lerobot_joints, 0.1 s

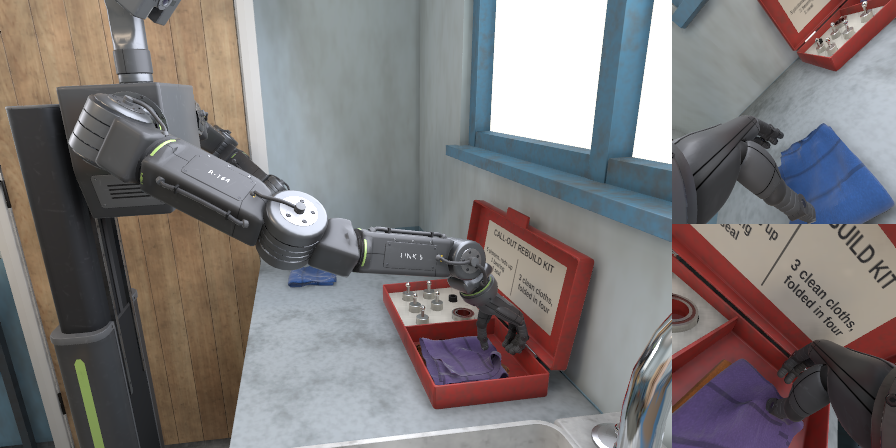R joints 57 18 -58 37 45 -45 19, 691 -226 51, -8 0 -100, 100 1 -8, 29, tips 13 19 105, 17 60 105, 3 60 105, -11 60 102, -23 62 92. L joints 11 76 -55 131 10 -55 76, 369 277 82, 0 0 -100, -100 -1 0, 81, tips 12 11 103, 18 -89 104, 3 -89 105, -11 -90 102, -23 -87 86. Torso joints 810. Base. Camera 348 -926 514, 8 96 -28, 99 -9 -5
{"right_j1.pos": 56.7, "right_j2.pos": 18.4, "right_j3.pos": -57.6, "right_j4.pos": 37.3, "right_j5.pos": 44.9, "right_j6.pos": -45.0, "right_j7.pos": 18.9, "right_grip.pos": 36, "right_thumb_x.pos": 12.5, "right_thumb_y.pos": 18.8, "right_thumb_z.pos": 104.6, "right_index_x.pos": 17.1, "right_index_y.pos": 60.3, "right_index_z.pos": 105.2, "right_middle_x.pos": 3.2, "right_middle_y.pos": 59.9, "right_middle_z.pos": 105.2, "right_ring_x.pos": -10.6, "right_ring_y.pos": 59.9, "right_ring_z.pos": 102.3, "right_little_x.pos": -23.3, "right_little_y.pos": 62.0, "right_little_z.pos": 92.0, "left_j1.pos": 11.1, "left_j2.pos": 75.7, "left_j3.pos": -54.7, "left_j4.pos": 131.1, "left_j5.pos": 10.1, "left_j6.pos": -54.6, "left_j7.pos": 76.3, "left_grip.pos": 100, "left_thumb_x.pos": 12.5, "left_thumb_y.pos": 10.5, "left_thumb_z.pos": 102.8, "left_index_x.pos": 17.6, "left_index_y.pos": -89.3, "left_index_z.pos": 104.1, "left_middle_x.pos": 3.2, "left_middle_y.pos": -89.3, "left_middle_z.pos": 105.2, "left_ring_x.pos": -10.6, "left_ring_y.pos": -90.1, "left_ring_z.pos": 102.1, "left_little_x.pos": -23.3, "left_little_y.pos": -87.0, "left_little_z.pos": 86.2, "t1.pos": 810.2, "forward.pos": 0.0, "left.pos": 0.0, "turn_left.pos": 0.0}

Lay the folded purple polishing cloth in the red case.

{"right_j1.pos": 55.2, "right_j2.pos": 20.5, "right_j3.pos": -57.8, "right_j4.pos": 42.3, "right_j5.pos": 41.6, "right_j6.pos": -43.1, "right_j7.pos": 22.8, "right_grip.pos": 36, "right_thumb_x.pos": 12.5, "right_thumb_y.pos": 18.3, "right_thumb_z.pos": 104.5, "right_index_x.pos": 17.2, "right_index_y.pos": 60.3, "right_index_z.pos": 105.3, "right_middle_x.pos": 3.2, "right_middle_y.pos": 60.1, "right_middle_z.pos": 105.2, "right_ring_x.pos": -10.2, "right_ring_y.pos": 60.0, "right_ring_z.pos": 101.6, "right_little_x.pos": -23.4, "right_little_y.pos": 62.0, "right_little_z.pos": 92.0, "left_j1.pos": 11.1, "left_j2.pos": 75.7, "left_j3.pos": -54.7, "left_j4.pos": 131.1, "left_j5.pos": 10.0, "left_j6.pos": -54.6, "left_j7.pos": 76.3, "left_grip.pos": 100, "left_thumb_x.pos": 12.5, "left_thumb_y.pos": 10.6, "left_thumb_z.pos": 102.8, "left_index_x.pos": 17.5, "left_index_y.pos": -89.4, "left_index_z.pos": 103.8, "left_middle_x.pos": 3.3, "left_middle_y.pos": -89.5, "left_middle_z.pos": 105.1, "left_ring_x.pos": -10.5, "left_ring_y.pos": -89.9, "left_ring_z.pos": 102.5, "left_little_x.pos": -23.4, "left_little_y.pos": -88.4, "left_little_z.pos": 85.9, "t1.pos": 810.2, "forward.pos": 0.1, "left.pos": -0.1, "turn_left.pos": 0.0}
